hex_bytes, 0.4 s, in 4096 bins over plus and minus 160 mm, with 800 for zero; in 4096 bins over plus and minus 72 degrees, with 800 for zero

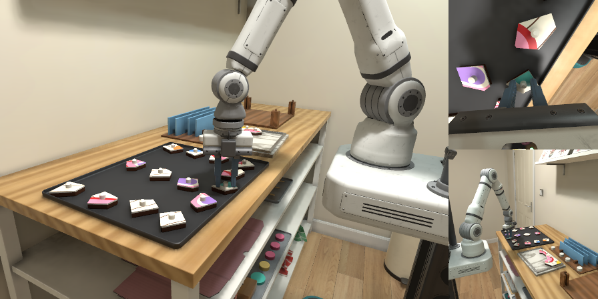R 14 289 638, 0 100 0, 100 0 5, 26. Base. Camera 1200, 1 31 95, 100 -4 0

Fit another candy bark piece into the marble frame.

800800800800800800FF9800800800
